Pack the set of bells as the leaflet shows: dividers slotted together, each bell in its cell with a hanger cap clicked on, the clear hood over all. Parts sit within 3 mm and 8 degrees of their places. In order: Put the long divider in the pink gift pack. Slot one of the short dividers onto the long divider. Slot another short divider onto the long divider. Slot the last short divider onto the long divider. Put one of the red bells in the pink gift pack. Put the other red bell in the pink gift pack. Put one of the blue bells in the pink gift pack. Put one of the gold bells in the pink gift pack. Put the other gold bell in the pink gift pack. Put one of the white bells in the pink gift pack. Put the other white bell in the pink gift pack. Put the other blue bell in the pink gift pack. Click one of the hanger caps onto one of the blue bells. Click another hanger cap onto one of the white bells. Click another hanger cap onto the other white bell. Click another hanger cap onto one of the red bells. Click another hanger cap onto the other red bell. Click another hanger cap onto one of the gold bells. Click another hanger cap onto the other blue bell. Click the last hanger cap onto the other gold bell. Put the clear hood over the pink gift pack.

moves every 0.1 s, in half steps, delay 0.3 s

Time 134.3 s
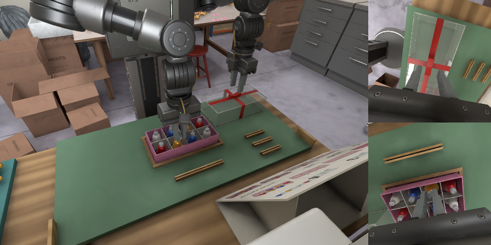C540 R494612367500600499409500459013e438519368 L548603422500600500542500409036e595508451

hold
R500508500
R498516500
R498522500
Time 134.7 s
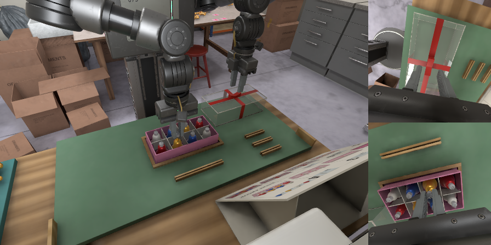C540 R494612368500600500409500459013e437519368 L548603422500600500542500409036e595508451

R500522500
R500514500
hold
hold
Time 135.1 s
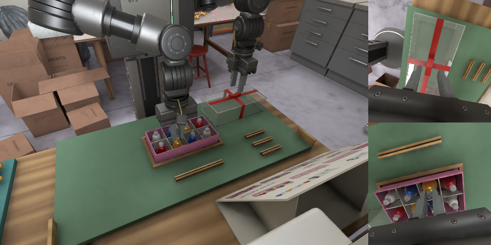C540 R494615368500600500409500459013e437522368 L548603422500600500542500409036e595508451

R500506500
R500512500
R500514500
R500516500
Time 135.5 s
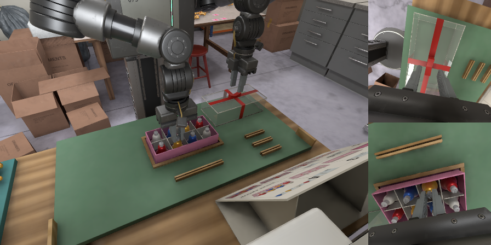C540 R494616368500600500409500459013e438522367 L548603422500600500542500409036e595508451

R500514500
R500510500
R500494500
R500478500
